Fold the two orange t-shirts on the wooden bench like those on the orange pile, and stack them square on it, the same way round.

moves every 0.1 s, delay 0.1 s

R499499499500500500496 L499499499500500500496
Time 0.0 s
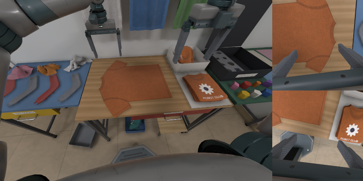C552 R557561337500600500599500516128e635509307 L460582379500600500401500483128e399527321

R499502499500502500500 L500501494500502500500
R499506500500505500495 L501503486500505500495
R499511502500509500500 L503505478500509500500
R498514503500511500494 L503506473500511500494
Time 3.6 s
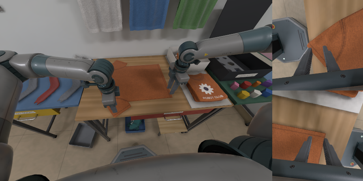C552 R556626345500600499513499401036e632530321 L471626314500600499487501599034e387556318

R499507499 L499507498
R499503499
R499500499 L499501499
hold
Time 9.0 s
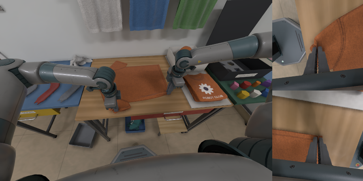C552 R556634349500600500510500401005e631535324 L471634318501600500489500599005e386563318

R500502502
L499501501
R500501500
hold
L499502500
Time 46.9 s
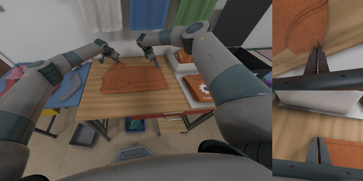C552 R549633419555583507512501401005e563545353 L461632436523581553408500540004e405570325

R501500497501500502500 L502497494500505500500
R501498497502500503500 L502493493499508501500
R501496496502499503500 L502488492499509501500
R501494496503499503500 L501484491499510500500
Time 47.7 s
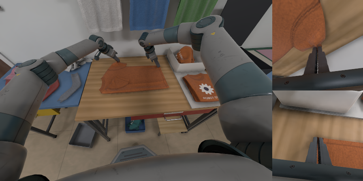C552 R549630417549586513512508401005e571540351 L462625430533582547419500559004e400567323

R501493495504500504500 L502479484500514500500
R500493495505500504500 L503479483500515500500
R500493494505499505500 L503479481499516500500
R501493494506499506500 L503477479499518500500
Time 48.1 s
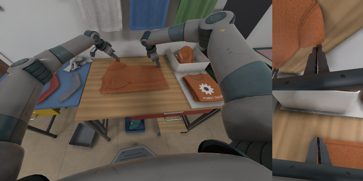C552 R550628416545587518512514402005e578537350 L463618425541582540430500572004e397565322

R501494493507499506500 L503476476500520500500
R501494491508499506500 L504474474500521500500e495491498
R500494490508499506500 L504475472500521500500e496489500
R501494490508499507500 L504476471500521500500
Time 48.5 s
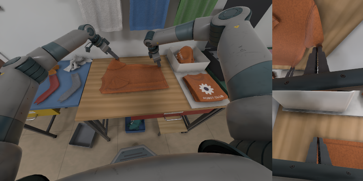C552 R550626413538588526512524404005e587533347 L464610417549582529449500586004e394562321

R501496489507499507500 L504480470500522500500
R502496490508498507500 L504486470501523500500
R501497490508498507500 L504492471502523500500
R501499490508498507500 L504497471504523500500
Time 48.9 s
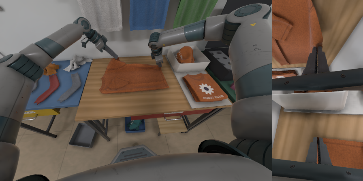C552 R550625410530588536512534407005e596531344 L465604407555582516474498597004e391560320

R501500489508498506500 L503501471506522500500
R501500489508497506500 L503503471507522500500
R501500489508497506500e521501491 L502504471508522500500
R501499490508497507500 L503504472508523500500
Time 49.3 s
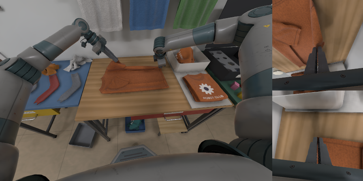C552 R551625407523586545511543411005e605532340 L467605398558581508500490600004e388563318

R501500490508497507500 L503506472508523500500
R501500491508497506500 L503507473508521500500
R501501491508497506500 L503507474509519499500e490509492
R500500491508497506500 L502509474509517498500
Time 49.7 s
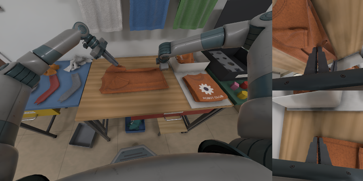C552 R551626404513583555511554416005e612534337 L468608388559581501528479594004e385567315

R501501491507497506500 L501511475509516498500
R500501491506497505500 L501513475508515498500
R501501492505497505500 L502514477508515498500
R500501493505497504500 L501515478508515499500
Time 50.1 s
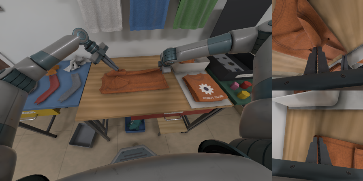C552 R551626401507579560510560420005e619537333 L468612381561579498542470586004e380571312

R500501493505497504500 L502514479508515499500
R501502494505497504500 L501513480507514498500
R501502494505497504500 L501512481506513498500
R501502494505497504500 L501512483505512498500
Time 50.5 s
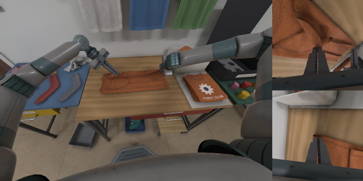C552 R552627400501576565510565424005e624540330 L469617374562579495555462574004e378576309

R500502494504497504500 L501511485504511498500
R500502495504498503500 L500511486504510498500
R500503495503498503500 L500510487503509498500
R499502496504498503500e506504496 L500509488504509498500
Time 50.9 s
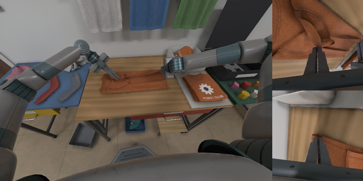C552 R551629398496573568509569428005e628543328 L469621369562578491563457565004e377580307

R500501496503498503500e506506495 L500509489503508498500
R500501496503498502500e506508495 L500509490503507498500e500506498
R500501496502498502500e506511495 L500508492502506499500
Re504508497 L500504495502504499500
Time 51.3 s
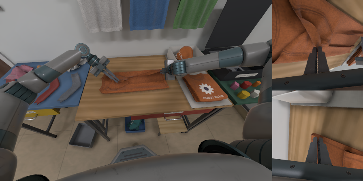C552 R552629397492570571509571430005e630546325 L469625366563577488568453557004e377582306

hold
R500499499501500500500
hold
hold
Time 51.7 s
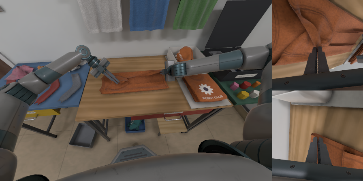C552 R552630397492569571509572431005e631548325 L469626366563576488568453556004e377583305

hold
R499499497498500500500 L499501493501499502500
R499499494496500500500 L499503488501498504500
R499499492495500500500 L499504484502498506500
R499499491495501500500 L499504484501498505500
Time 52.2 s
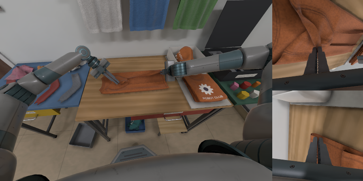C552 R552630396491571569509570429005e631546325 L469627364561578489568454557004e375582304

R499499493496501500500 L499503489501499504500
hold
hold
R500499500
